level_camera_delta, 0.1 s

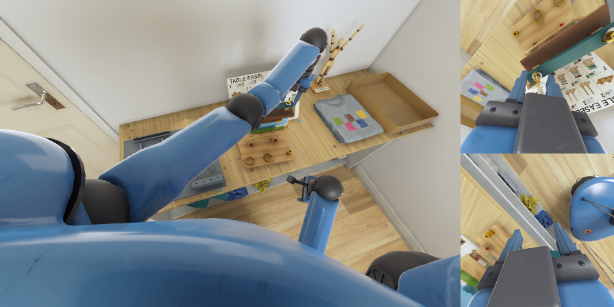R 309 704 205, 8 97 24, -22 25 -94, 66. L 247 501 532, 0 100 0, -85 0 53, 41. Base. Camera 1558, 0 88 48, 100 0 0

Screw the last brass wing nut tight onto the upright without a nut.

R500500500 L500500500500499500500 B500500500
